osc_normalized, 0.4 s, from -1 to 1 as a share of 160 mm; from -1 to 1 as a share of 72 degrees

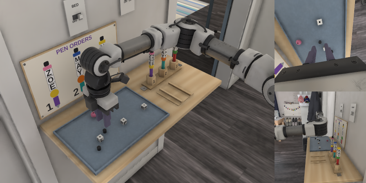R 642 342 65, 0 0 -100, -100 2 0, 29. Camera 170 684 670, 52 -56 -65, -73 -68 -1

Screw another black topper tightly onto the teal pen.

[-0.001, 0.002, -0.176, 0.000, 0.000, 0.000, 0.48]
